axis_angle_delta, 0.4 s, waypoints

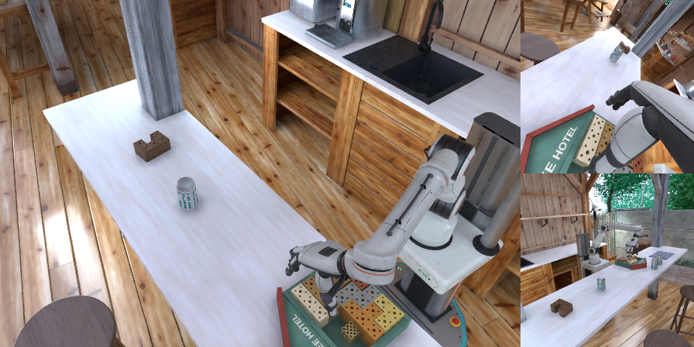R 662 51 135, 1 0 -100, 5 -100 0, 136, tips 22 -14 176, 34 147 178, 9 146 178, -14 57 94, -30 55 85. Base. Camera 1121 486 1133, -40 -61 -69, -84 55 1

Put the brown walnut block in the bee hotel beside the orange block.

position: -0.1 0.0 0.0; thumb: 0.0 0.1 0.0; index: 0.0 0.0 0.0; middle: 0.0 0.0 0.0; ring: 0.0 0.0 0.0; little: 0.0 0.0 0.0
base: 1.0 -2.3 0.0
